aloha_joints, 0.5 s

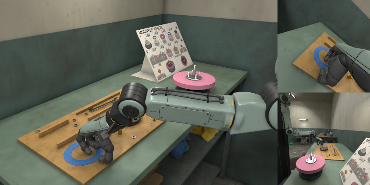R joints -46 -2 96 -19 -59 31, 450 327 8, 4 2 -100, 94 34 4, 18, tips 22 30 128, 23 83 131, 8 52 89, -14 48 80. Torso joints 789. Base. Camera -116 556 493, 75 -52 -41, -57 -83 0
[-0.806, -0.037, 1.677, -0.334, -1.032, 0.545, 0.16, 0.022, 0.030, 0.128, 0.023, 0.083, 0.131, 0.008, 0.052, 0.089, -0.014, 0.048, 0.080, 0.789, 0.000, 0.000, 0.000]

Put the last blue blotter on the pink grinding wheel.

[-0.806, -0.037, 1.674, -0.334, -1.030, 0.546, 0.08, 0.022, 0.035, 0.128, 0.024, 0.074, 0.131, 0.008, 0.052, 0.089, -0.014, 0.048, 0.079, 0.789, 0.000, 0.000, 0.000]
